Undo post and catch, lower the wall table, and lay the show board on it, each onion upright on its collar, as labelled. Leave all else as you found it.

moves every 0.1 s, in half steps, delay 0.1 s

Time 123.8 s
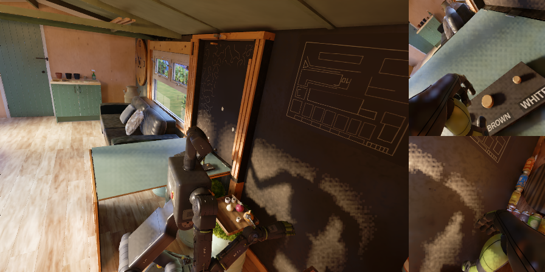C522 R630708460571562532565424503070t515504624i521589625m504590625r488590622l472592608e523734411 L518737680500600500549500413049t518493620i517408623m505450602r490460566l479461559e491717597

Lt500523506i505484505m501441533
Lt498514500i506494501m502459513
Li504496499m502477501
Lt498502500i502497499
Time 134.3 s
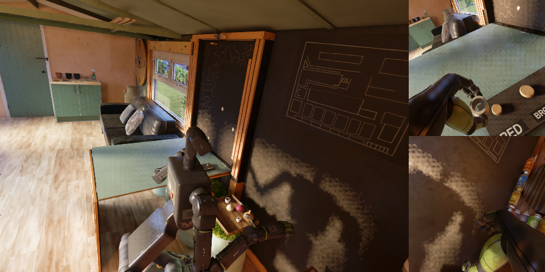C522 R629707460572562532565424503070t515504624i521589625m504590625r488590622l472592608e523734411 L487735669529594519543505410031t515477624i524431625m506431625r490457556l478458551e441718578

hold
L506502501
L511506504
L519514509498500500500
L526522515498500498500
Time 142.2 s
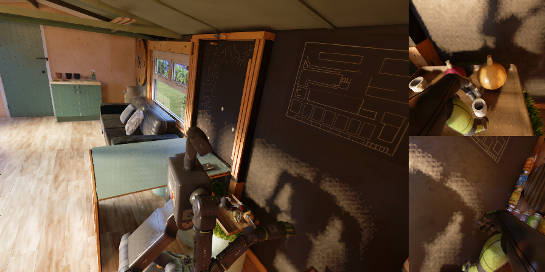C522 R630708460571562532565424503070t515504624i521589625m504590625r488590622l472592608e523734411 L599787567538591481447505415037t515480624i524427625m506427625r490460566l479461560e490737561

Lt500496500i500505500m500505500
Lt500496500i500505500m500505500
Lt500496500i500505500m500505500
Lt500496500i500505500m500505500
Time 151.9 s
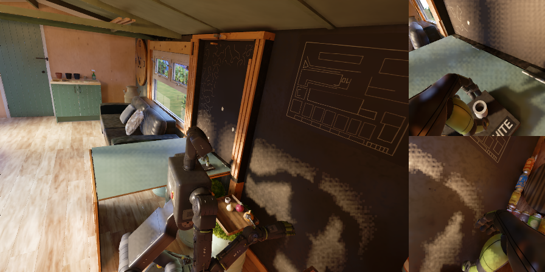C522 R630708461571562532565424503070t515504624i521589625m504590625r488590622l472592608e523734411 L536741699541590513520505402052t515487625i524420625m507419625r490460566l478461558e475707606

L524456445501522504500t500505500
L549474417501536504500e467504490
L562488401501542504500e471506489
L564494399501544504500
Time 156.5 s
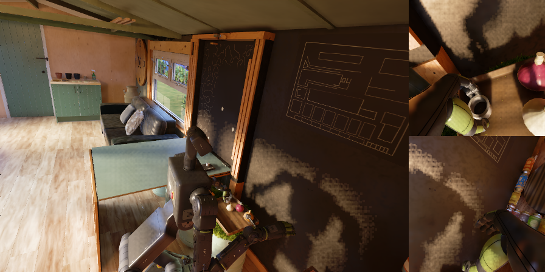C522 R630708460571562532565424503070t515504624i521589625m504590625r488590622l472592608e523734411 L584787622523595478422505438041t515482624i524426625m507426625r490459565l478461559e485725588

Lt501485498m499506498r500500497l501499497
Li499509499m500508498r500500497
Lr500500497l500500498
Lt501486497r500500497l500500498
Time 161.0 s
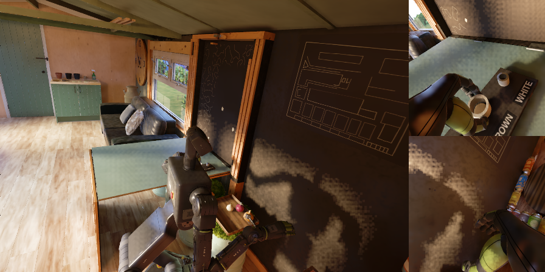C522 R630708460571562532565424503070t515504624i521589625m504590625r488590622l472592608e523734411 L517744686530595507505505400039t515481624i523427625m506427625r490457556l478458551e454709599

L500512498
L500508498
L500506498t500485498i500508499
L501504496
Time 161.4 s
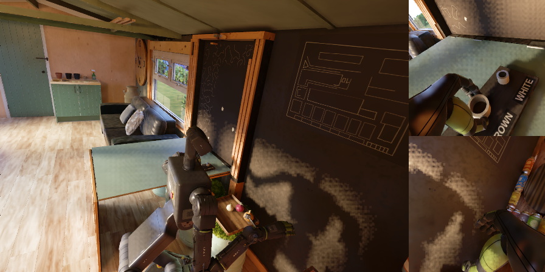C522 R630708460571562532565424503070t515504624i521589625m504590625r488590622l472592608e522734411 L516746686530595507505506400039t515481624i523427625m506427625r490457556l478458551e454709598

hold
hold
hold
hold
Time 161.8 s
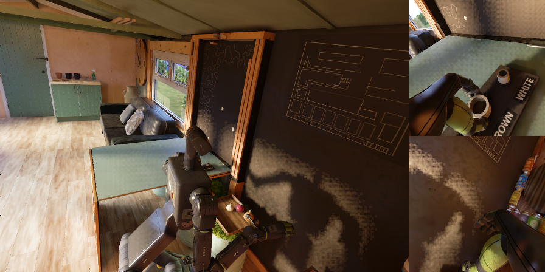C522 R630708460571562532565424503070t515504624i521589625m504590625r488590622l472592608e522734411 L516746686530595507505505400039t514482625i524428625m506427625r490457556l478458551e454710598

L502500500
L502502500
L500500498
L500500498
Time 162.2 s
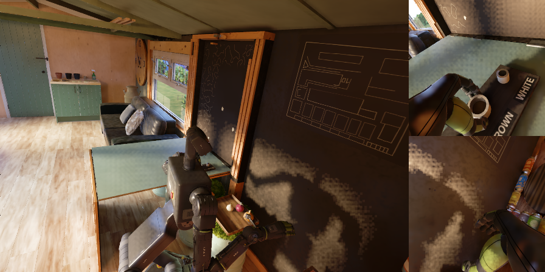C522 R630708460571562532565424503070t515504624i521589625m504590625r488590622l472592608e522734411 L516747686530595507505505400039t514482625i524428625m506427625r490457556l478458551e454710598

hold
hold
Lt502489498i499505499m500506499
Lt501496500i500502500m500502500
Lt500501500i500499500m500499500
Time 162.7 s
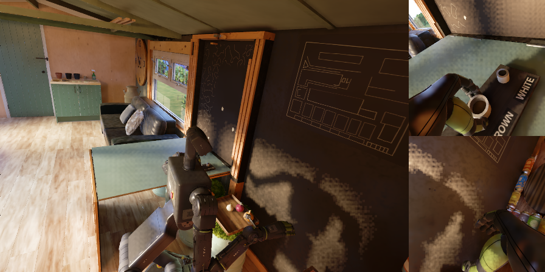C522 R630708460571562532565424503070t515504624i521589625m504590625r488590622l472592608e522734411 L516747686530595507505505400039t515482625i524427625m506427625r490457556l478458551e455710598

Lt499503500i500497500m500497500
Lt500505500i500495500m500495500
Lt500509500i500489500m500490500r500502504l501502503
Lt500506500i500492500m500493500r500501503l501503504
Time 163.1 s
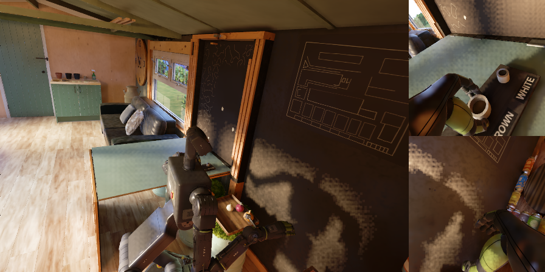C522 R630708460571562532565424503070t515504624i521589625m504590625r488590622l472592608e522734411 L516747686530595507505505400048t514486625i524423626m506423625r490457556l478458551e455710598

Lr500502507l500501504
L500494498t501500500r500501504l500501502
L498482498l500500502
L494468497t500505500i500494500m500494500r500500502
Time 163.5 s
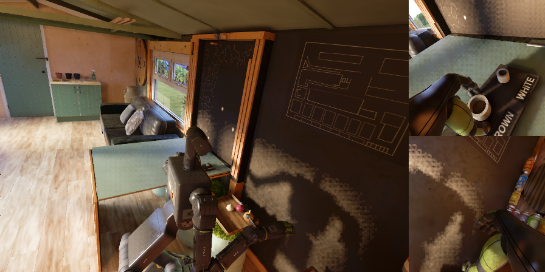C522 R630708460571562532565424503070t515504624i521589625m504590625r488590622l472592608e522734411 L516747686530595507505505400058t515491625i524417626m506417625r490460562l478460555e454709598

L498452489t500508500i500491500m500491500r500500502l500500502
L506446475500502498500r500500502
L532458445501506496500r500500502l501500502
L557478414501508496500r500500502e492518478
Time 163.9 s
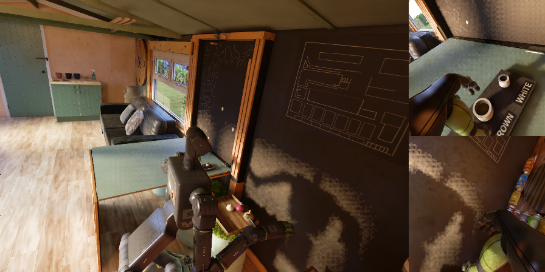C522 R630707460571562532565424503070t515504624i521589625m504590625r488590622l472592608e522734411 L517737682531595507504506400074t515498625i524408626m506409625r490460564l478461557e451709597

L570488400503510496500l501500502e496524477
L572492397503512494500e504526476
L572496397501510494500e510528477
L572498399501510494500e518526481
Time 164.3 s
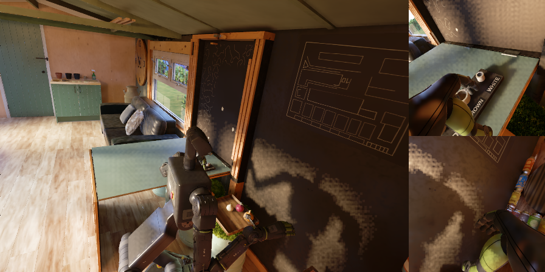C522 R630708460571562532565424503070t515504624i521589625m504590625r488590622l472592608e523734411 L532735661535594506496508400075t515498625i524408626m506408625r490460566l479461559e452715591

L572504399501510494500e522528479
L572508399503512494500e528530478
L572518401503512494500e531532475
L570524400501510494500e535534472
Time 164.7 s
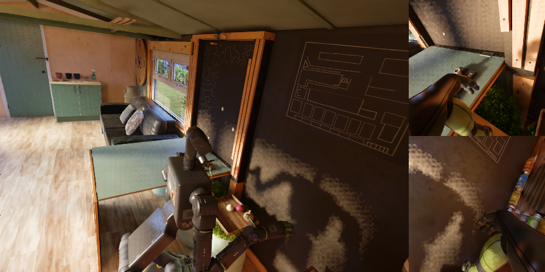C522 R630708460571562532565424503070t515504624i521589625m504590625r488590622l472592608e523734411 L548737639539592506489511401075t515498625i524408626m506408625r490460566l479461560e458722586

L569530404501510494500e538534466
L564538410501510496500e537534460
L559546415501508496500e534532457
L554552422501508496500
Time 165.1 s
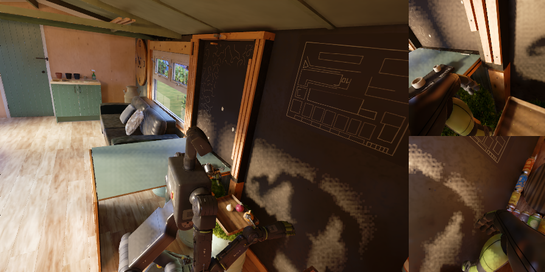C522 R630708460571562532565424503070t515504624i521589625m504590625r488590622l472592608e523734411 L562745618542591504483512402075t515498625i524408626m506408625r490460566l479461560e466729578

L549556429501508496500
L543562436503506496500
L540564444503506496500
L535558449501506496500
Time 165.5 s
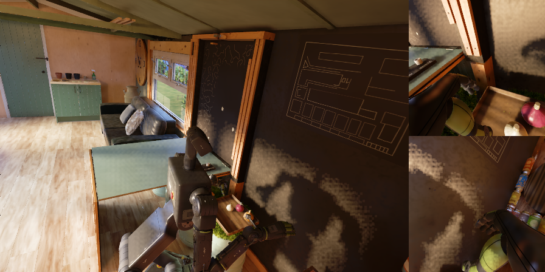C522 R630708460571562532565424503070t515504624i521589625m504590625r488590622l472592608e523734411 L573758603544590503478514404075t515498625i524408626m506408625r490460566l479461560e471735567

L527542462e514510478
L516526476500502498500e510504490
L506512489e503502494
Le500500498
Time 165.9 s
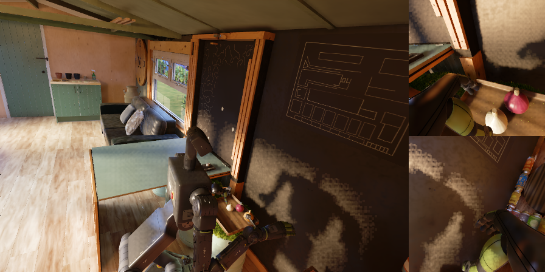C522 R630708460571562532565424502070t515504624i521589625m504590625r488590622l472592608e523734411 L578766596546589503476515404075t515498625i524408626m506408625r490460566l479461560e473736564

hold
L500498502
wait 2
L500500502
L499500504
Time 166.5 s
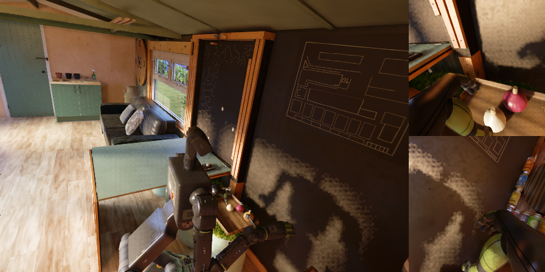C522 R630708460571562532565424503070t515504624i521589625m504590625r488590622l472592608e523734411 L578767596546589503476515404075t515498625i524408626m506408625r490460566l479461560e473736564

hold
hold
hold
L504506499
L509518495
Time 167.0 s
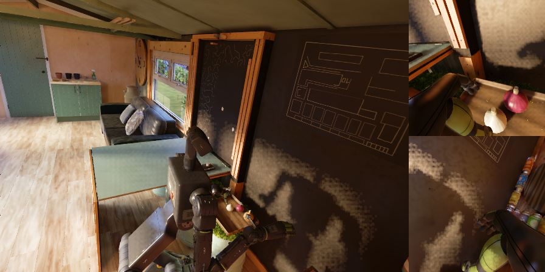C522 R630708460571562532565424503070t515504624i521589625m504590625r488590622l472592608e523734411 L578767597546589503476515404075t515498625i524408626m506408625r490460566l479461560e473736564

L518536491500500502500
L522548490
L522550490
L515546493
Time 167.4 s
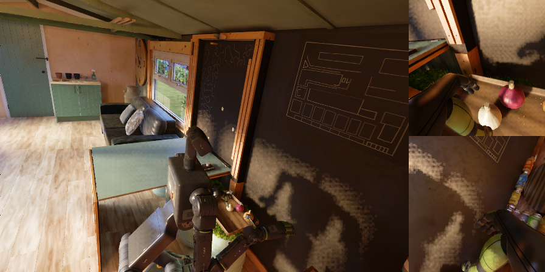C522 R630708460571562532565424503070t515504624i521589625m504590625r488590622l472592608e523734411 L582775595545589502476515404075t515498625i524408626m506408625r490460566l479461560e478737560

L511538496
L507532497
L505522497
L502512498
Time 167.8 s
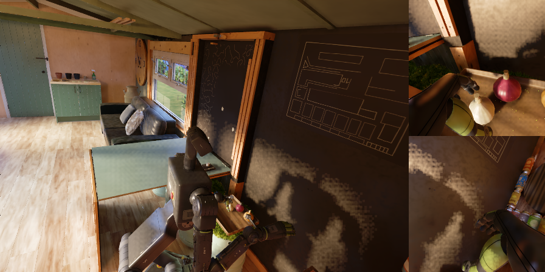C522 R630708460571562532565424503070t515504624i521589625m504590625r488590622l472592608e523734411 L585784594545589502476515404075t515498625i524408626m506408625r490460566l479461560e480738558

L500506500
hold
hold
Lt500497500i500504500m500505500
hold
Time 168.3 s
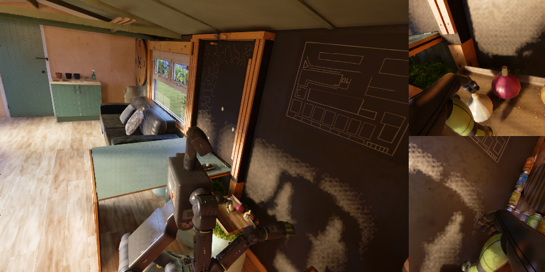C522 R630708460571562532565424502070t515504624i521589625m504590625r488590622l472592608e523734411 L585785594545589503476515404074t515498625i524408626m506409625r490460566l479461560e480738558

Lt500497500i500504500m500505500
Lt500497500i500504500m500505500
Lt500497500i500504500m500505500
Lt500497500i500504500m500505500
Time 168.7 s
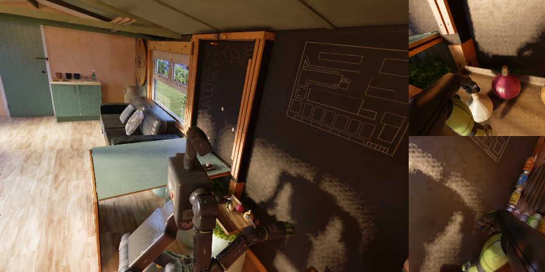C522 R630708460571562532565424503070t515504624i521589625m504590625r488590622l472592608e523734411 L585785594545589503476515404064t515494625i524414626m506416625r490460566l479461560e480738558

Lt500497500i500504500m500505500
Lt500497500i500504500m500505500
Lt500497500i500505500m500505500
Lt500497500i500505500m500505500
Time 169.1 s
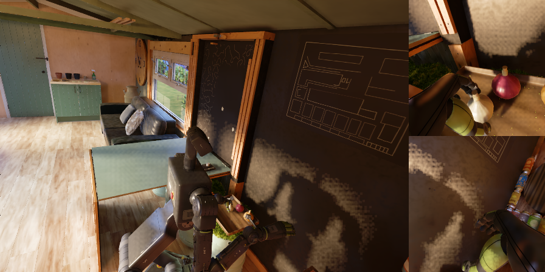C522 R630708460571562532565424503070t515504624i521589625m504590625r488590622l472592608e523734411 L585785594545589503476515404055t515491625i524419626m506422626r490460566l479461560e480738558

Lt500496500i500505500m500505500
Lt500501500i500505500m501500500
Li500506500
Lt500499500i500501500m500502500
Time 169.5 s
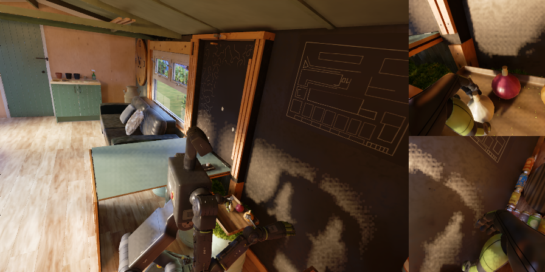C522 R630708460571562532565424503070t515504624i521589625m504590625r488590622l472592608e523734411 L585785594545589503476515404053t515492625i524425626m507423626r490460566l479461560e480738558

Lt500493500i499502500m500505499r500500499l500500499
Lt501487499i499503499m499507498r500500497l500500497
Lt501485499i499506499
Lm500506498r500500497
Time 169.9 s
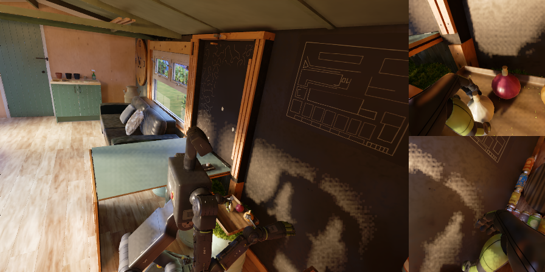C522 R630708460571562532565424503070t515504624i521589625m504590625r488590622l472592608e523734411 L585785594545589503476515404050t515490625i524425626m506425625r490460564l479460557e480738558

Lt500486499i500507499m500508498r500500497l501499498
Ll501499498
Lr500500497l501499498
L500496500i499507499r500500497l500500498
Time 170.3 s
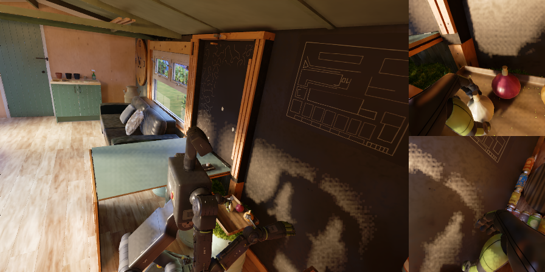C522 R630708460571562532565424503070t515504624i521589625m504590625r488590622l472592608e523734411 L585785594545589503476515404050t515490625i524425626m506425625r490460561l479460555e480738558

L500486500
L500474502r500499497l500500498
L499454504e493496517
L497434508
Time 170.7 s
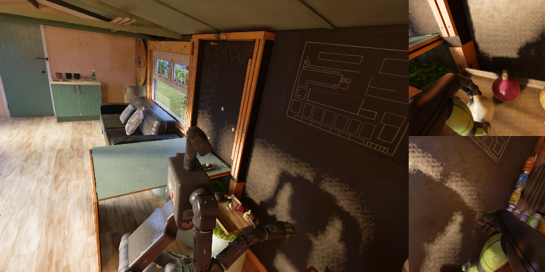C522 R630708460571562532565424502070t515504624i521589625m504590625r488590622l472592608e523734411 L585780594545589503476515404050t515490625i524425626m506425625r490459557l479459552e480738559

L490418521500498500500r500499499l500499499
L479412539500494500500
L473408552500492500500e491488541
L469406560500492500500r499499499
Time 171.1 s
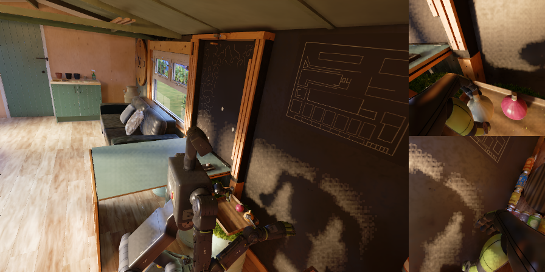C522 R630708460571562532565424502070t515504624i521589625m504590625r488590622l472592608e523734411 L581761601545589504479515403050t515490625i524425626m506425625r490458557l478459552e478736566

L468410566500492500500
L466416569500490500500
L462424577500490500500
L460434582500490500500e491476551
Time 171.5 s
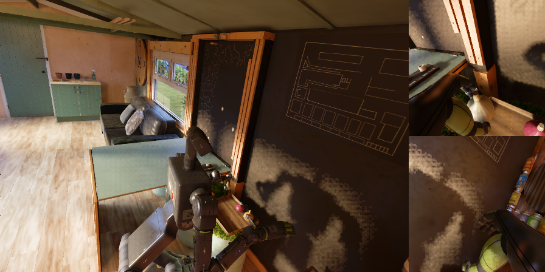C522 R630708460571562532565424503070t515504624i521589625m504590625r488590622l472592608e523734411 L573742617545589507486515402050t515490625i524425626m506425625r490458556l478458551e477732575

L457444588502488500500e487474551
L454452592502486500500e488474545
L453460595500486502500e487474538
L451466597500486502500e486474536
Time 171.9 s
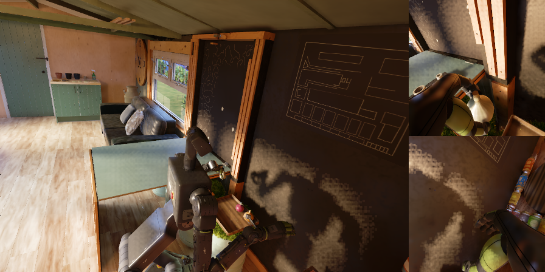C522 R630708460571562532565424503070t515504624i521589625m504590625r488590622l472592608e523734411 L563732637544589511496515401050t515490625i524425626m506425625r490458556l478458551e474726585

L451474599502484500500e484474532
L448480601502484500500
L448488603502486500500
L448494601502486500500
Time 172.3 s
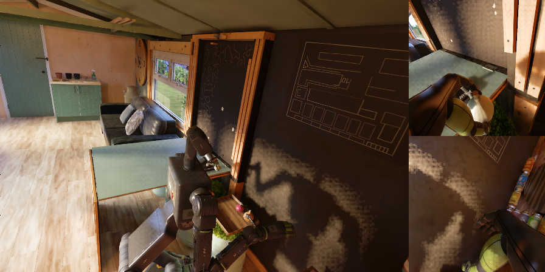C522 R630708460571562532565424503070t515504624i521589625m504590625r488590622l472592608e523734411 L552727659542589516506515401050t515490625i524425626m506425625r490458556l478458551e471721592

L449498599502484500500
L451498595500484500500e497474530
L454500590500486500500
L457500588502488500500
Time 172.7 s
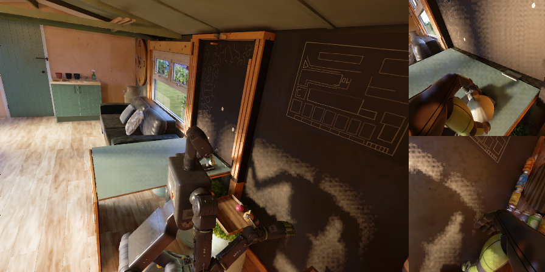C522 R630708461571562532565424503070t515504624i521589625m504590625r488590622l472592608e523734411 L541727681540589520517514403050t515490625i524425626m506425625r490458556l478458551e470716598

L460504580502488500500
L463502573502488500500
L473502552502492502500
L484498532502496502500
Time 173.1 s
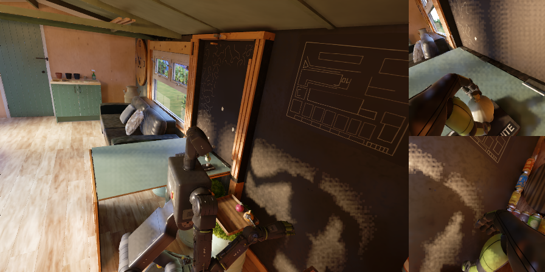C522 R630708461571562532565424503070t515504624i521589625m504590625r488590622l472592608e523734411 L532729697539589524525515404050t515490625i524425626m506425625r490458556l478458551e473711603

L494498513
hold
hold
hold
hold
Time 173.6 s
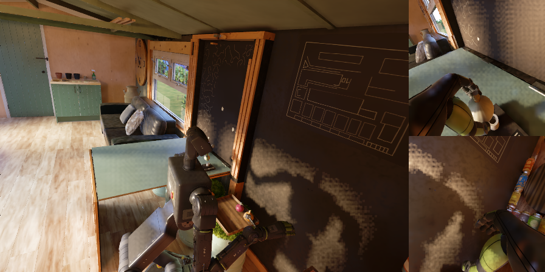C522 R630708460571562532565424503070t515504624i521589625m504590625r488590622l472592608e523734411 L531729699538589524525515404050t515490625i524425626m506425625r490458556l478458551e473710604

L501496496
L501496494
hold
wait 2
L504502499
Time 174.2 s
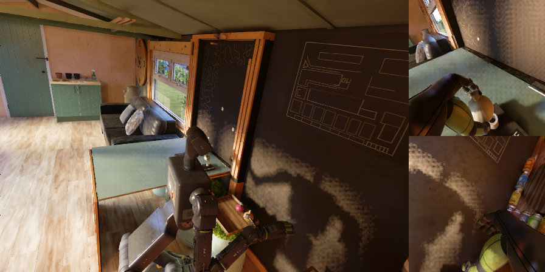C522 R630708460571562532565424503070t515504624i521589625m504590625r488590622l472592608e523734411 L532729698538589524525515404050t515490625i524425626m506425625r490458556l478458551e473710603

L510510500
L520520499500498498500
L524526500
L518526499
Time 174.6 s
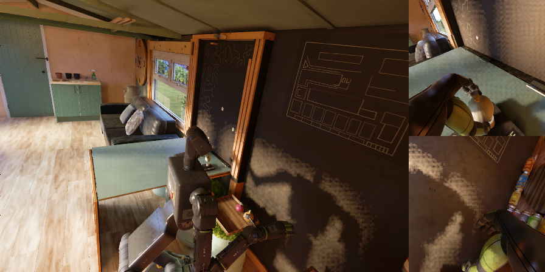C522 R630708460571562532565424503070t515504624i521589625m504590625r488590622l472592608e523734411 L535733699538589525526515405050t515490625i524425626m506425625r490458556l478458551e477712603

L510520500500500500500
L504514499
L500510498
L498506498
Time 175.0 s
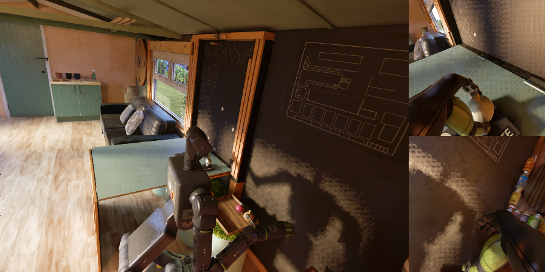C522 R630708461571562532565424503070t515504624i521589625m504590625r488590622l472592608e523734411 L537737699538589525526515405050t515490625i524425626m506425625r490458556l478458551e478712602

L498504498
hold
hold
Lt501489499i499505499m500505499r500499500
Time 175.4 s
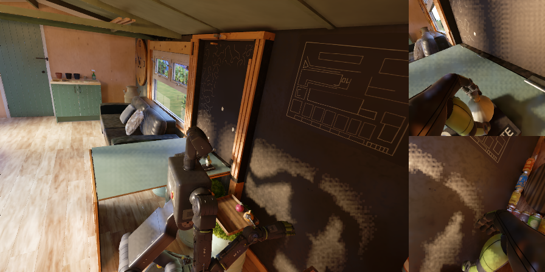C522 R630708460571562532565424503070t515504624i521589625m504590625r488590622l472592608e523734411 L536738699538589525526515405050t515490625i524425626m506425625r490458556l478458551e478713602

Lt500496500i500502500m500502500
Lt500501500i500499500m500499500r500501500
Lt500503500i500497500m500497500r500501500
Lt500505500i500495500m500495500
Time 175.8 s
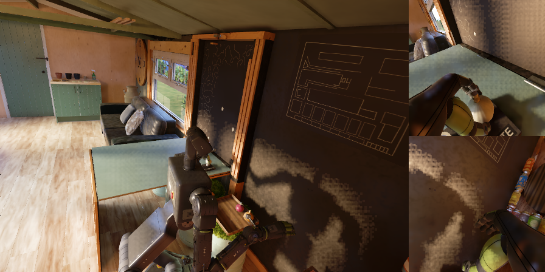C522 R630708460571562532565424503070t515504624i521589625m504590625r488590622l472592608e523734411 L536738699538589525526515405053t515492625i524424626m506423626r490458556l478458551e478713602

Lt500511500i500485500m500485500r500500503l500501501
Lt500506500i500487500m500488500r500501504l501502505
Lt500501500r500501507l500501504
Lt500497500l500501503
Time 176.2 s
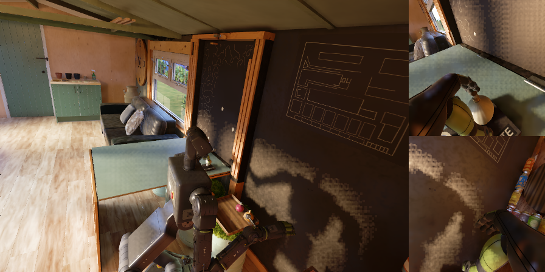C522 R630708460571562532565424503070t515504624i521589625m504590625r488590622l472592608e523734411 L536738699538589525526515405074t515499625i524410626m506410626r490459561l478460555e478713602

L498488498r500500504l500500502
L496478497r500500502
L490458496t500499500r500500502l501500502e484486509
L487442496t500507500i500493500m500493500e480482513
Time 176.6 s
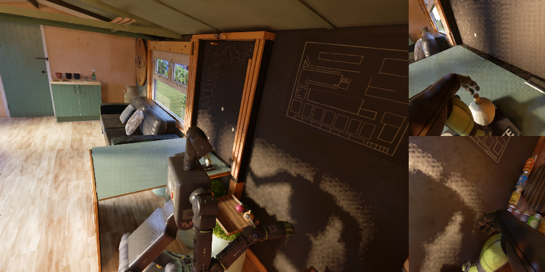C522 R630708461571562532565424503070t515504624i521589625m504590625r488590622l472592608e523734411 L535734699538589525526515405073t515497625i524410626m506410626r490460565l478460557e477711603

L485430491t500511500i500489500m500488500l500500502e482482513
L493430481500502500500i500490500
L521446449500508500500
L549472415500514500500l501501501
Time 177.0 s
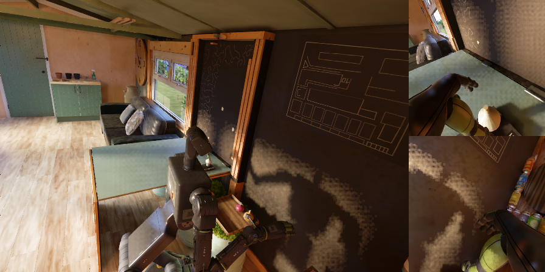C522 R630708461571562532565424503070t515504624i521589625m504590625r488590622l472592608e523734411 L535720693539589524524515404095t515508624i524398625m506398626r490460566l478460559e473709604

L566488398500518498500
L572492391500520498500e500526478
L572494389500520498500e503522480
L572496391500520498500
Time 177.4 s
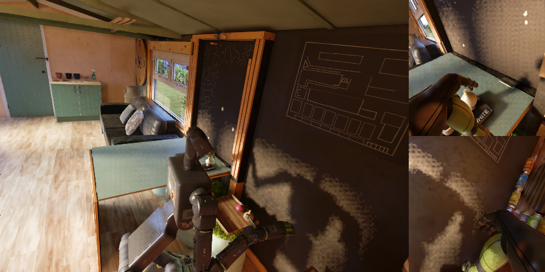C522 R630708460571562532565424503070t515504624i521589625m504590625r488590622l472592608e523734411 L550718670543588519510516402095t515508624i524398626m506398626r490460566l479461560e474715599

L572498391500520498500
L572498389500520498500
L572500389500520498500e529518483
L572504391500520498500e532516481
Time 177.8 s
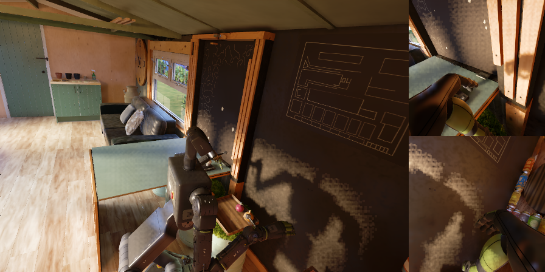C522 R630708460571562532565424503070t515504624i521589625m504590625r488590622l472592608e523734411 L566719646546588513496517402095t515508624i524398626m506398626r490460566l479461560e479720594

L571510392500520498500e537520476
L571516392500520498500e539522472
L569524394500520500500e540522468
L567528396500518498500e539522462
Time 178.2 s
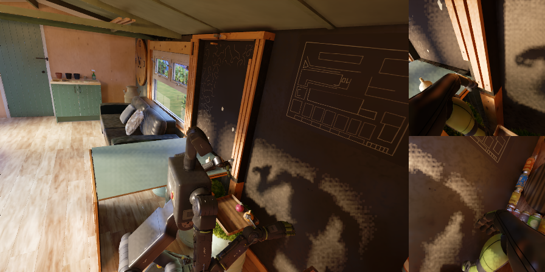C522 R630708460571562532565424503070t515504624i521589625m504590625r488590622l472592608e523734411 L582723623548588507482518403095t515508624i524398626m506398626r490460566l479461560e488725588

L566532398500518498500e537522460
L564538399500518498500e536520457
L561544407500518498500e529518458
L553552416500516498500e523518459
